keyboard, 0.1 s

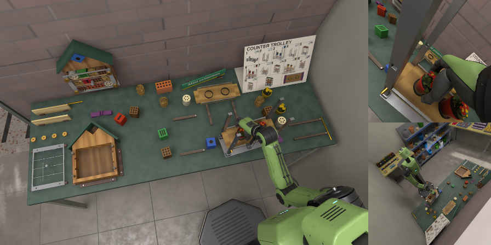R 287 1178 438, 3 100 2, -45 0 89, 66, tips 12 7 124, 21 89 125, 4 87 125, -10 36 62. Base. Camera 1381, -1 92 38, 100 1 0

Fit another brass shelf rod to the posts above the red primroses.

> r8
